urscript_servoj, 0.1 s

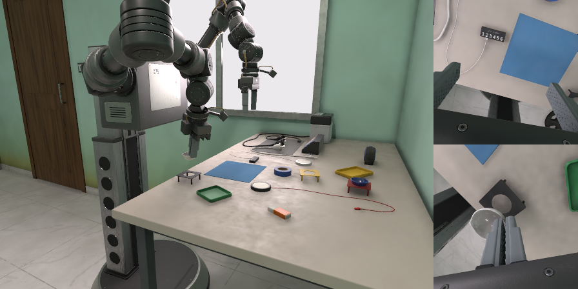R joints 106 35 -105 137 -65 16 140, 334 -171 906, -23 16 -96, 78 -57 -28, 3. L joints 146 6 -139 118 -31 33 -164, 441 114 1027, 0 0 -100, 0 -100 0, 110. Torso joints 662. Base. Camera 731 -923 1140, -37 90 -24, 92 38 0
servoj([1.8557, 0.6030, -1.8258, 2.3949, -1.1281, 0.2812, 2.4406]) # right
rq_move(248) # right
servoj([2.5487, 0.1007, -2.4195, 2.0651, -0.5453, 0.5842, -2.8670]) # left
rq_move(0) # left
set_torso([0.662])
set_base([0.000, 0.000, 0.0000])

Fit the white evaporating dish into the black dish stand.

servoj([1.7750, 0.5843, -1.8643, 2.3966, -1.1149, 0.1706, 2.4309]) # right
rq_move(247) # right
servoj([2.5482, 0.1006, -2.4194, 2.0663, -0.5451, 0.5828, -2.8662]) # left
set_base([0.000, 0.000, -0.0006])
